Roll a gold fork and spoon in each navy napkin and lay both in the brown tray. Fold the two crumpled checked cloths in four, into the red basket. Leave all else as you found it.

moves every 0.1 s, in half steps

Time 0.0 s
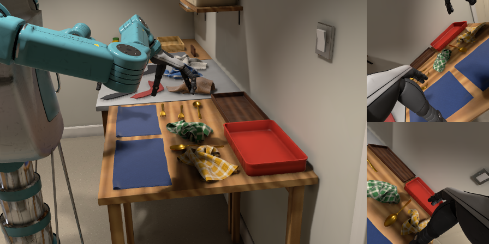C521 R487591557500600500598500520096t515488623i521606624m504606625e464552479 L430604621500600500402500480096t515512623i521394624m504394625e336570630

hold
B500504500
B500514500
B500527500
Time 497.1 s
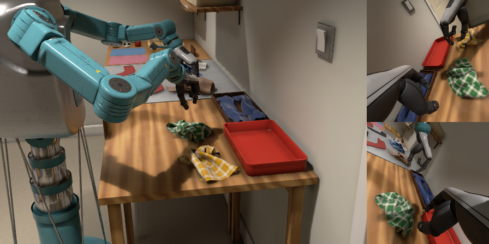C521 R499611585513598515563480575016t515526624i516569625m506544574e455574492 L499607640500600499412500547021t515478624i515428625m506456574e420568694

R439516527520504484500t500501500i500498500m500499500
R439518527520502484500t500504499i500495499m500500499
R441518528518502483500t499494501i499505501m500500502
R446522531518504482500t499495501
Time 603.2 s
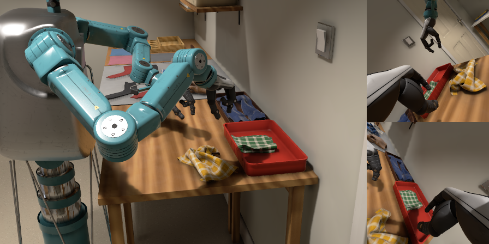C521 R524601534512599512576483562017t515525624i516569626m506544574e459587463 L497619579542588479421547539017t515476624i516431625m506456574e446570671

R467494484502492492500 L470534460488514481500e481562492
R466498488504492493500 L472534461488514481500
R465500490506492493500 L472534461488514481500
R463502490508494494500 L471534463488514481500
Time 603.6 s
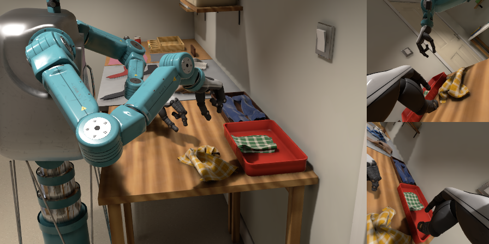C521 R516600532517597516572477566017t515525624i516569626m506544574e452586456 L491626570550579466432561542017t515476624i516431625m506456574e441584668

R463500490508494494500 L471534463488514479500
R463500492508492494500 L475536464490512481500e474552478
R465502492508492494500 L481538465491510484500e481544475
R465502490508492494500 L495546468e487538468
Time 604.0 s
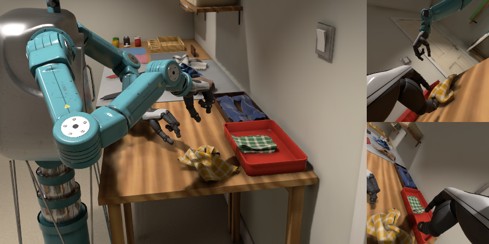C521 R509600530521595522567469568017t515525624i516569626m506544574e442583448 L486634562557570457444571542017t515476624i516431625m506456574e436595664

R467500491508494494500e458468466 L508550475498502498500e493532466
R479500495503496495500 L508532483e499516477
hold
hold
hold
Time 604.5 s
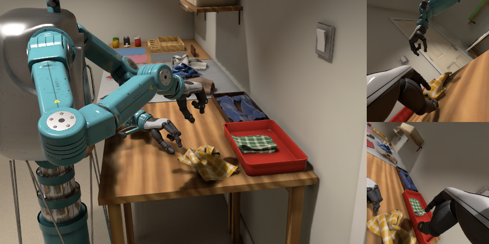C521 R505600530524594525564466569017t515525624i516569626m506544574e436578444 L487640560557570456445572542017t515476624i516431625m506456574e435599659

hold
hold
L506500499498508498500t500499500i500501500
L511502498498516498500t500494499i500506499m500500499
L515502499498518498500t500499500i500501500m500501500
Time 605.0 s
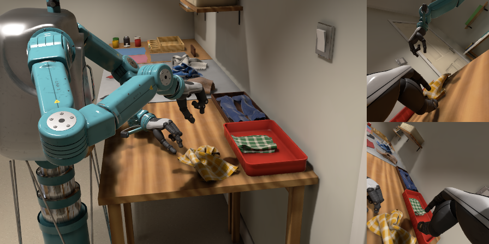C521 R505600529524594525564466569017t515525624i516569626m506544574e436578444 L489640559554569452449573546013t515473624i516434625m506456574e435598660

L513502499498518498500t501494499i501506499m500500498
L511504498498516500500t500501501i499498501m500500501
L511504496500514500500t500498500i500503500m500500499
L512502492500514498500t500502501i499497501m500500501
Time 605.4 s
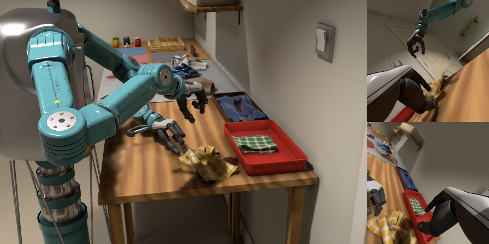C521 R505600530524594525564466569017t515525624i516569626m506544574e436578444 L491641558549568445455573551011t515472624i516435625m506457574e436597660

L510500490498512498500
L510502490498510500500
L510502490498510500500t500501500i500499500
L511500488498508500500
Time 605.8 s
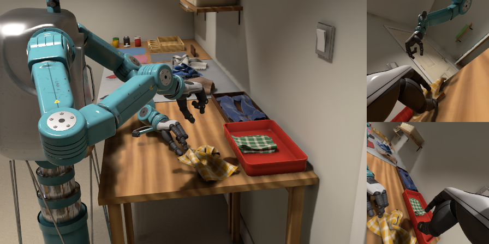C521 R505600529524594525564466569017t515525624i516569626m506544574e436578444 L493641556545567441460575553014t515473624i515433626m506456574e438597658

L507502487500504500500
L507502487500502500500
L507500485
L505498485
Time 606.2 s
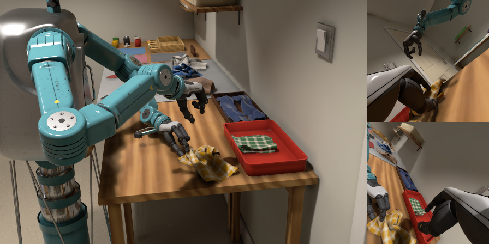C521 R505600529524594525564466569017t515525624i516569626m506544574e436578444 L495641553544567440461575554014t515474624i515433626m506456574e440597655

L503498486
L499498485
L499500485
L498500491
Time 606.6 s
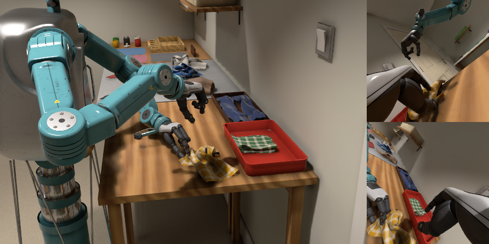C521 R505600529524594525564466569017t515525624i516569626m506544574e436578444 L495641550544567440461575554014t515474624i515433626m506456574e440597653

hold
L500500500
hold
L500500500502500500500
L497498505509498506500e506488510
